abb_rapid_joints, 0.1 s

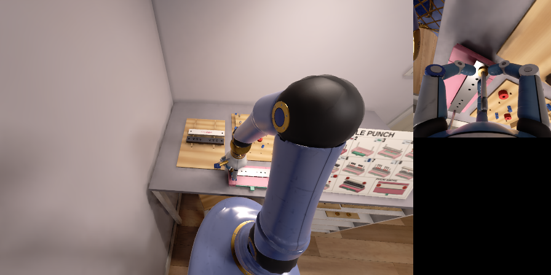R joints -16 15 -4 138 3 27 9, 354 62 38, 0 1 -100, 100 0 0, 25, tips 0 -21 132, 18 10 132, -18 10 132. Torso joints 595. Base. Head 5 52. Camera 16 157 702, 62 5 -78, 8 -100 0
MoveAbsJ [-15.6,14.8,-4.2,138.4,3.2,26.7,8.7], vmax, fine, tool0;
g_MoveTo 25.2;
Set_thumb [0.0,-20.9,132.0];
Set_index [18.0,9.8,131.9];
Set_middle [-17.8,9.9,132.4];
Set_torso [594.6];
Set_base [0.0,0.0,0.0];
Set_head [4.5,51.7];

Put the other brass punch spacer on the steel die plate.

MoveAbsJ [-15.7,11.1,-4.7,137.2,2.4,31.6,9.1], vmax, fine, tool0;
g_MoveTo 24.9;
Set_thumb [0.0,-21.1,132.0];
Set_index [17.8,9.8,131.9];
Set_middle [-18.2,10.0,132.3];
Set_base [0.0,0.1,0.0];
Set_head [4.5,51.6];
